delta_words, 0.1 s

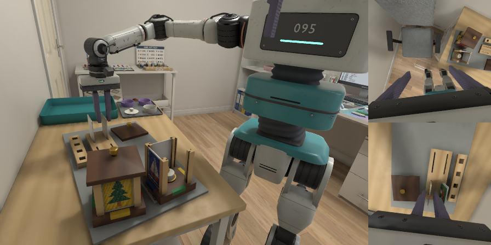R -289 325 724, 0 100 0, -83 0 -56, 24. L 187 -14 295, 0 100 0, -82 0 57, 128. Base. Camera 428, 3 40 91, 100 -7 0

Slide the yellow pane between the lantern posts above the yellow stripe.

R down 11 tipaway 0 L right 0 B500500500
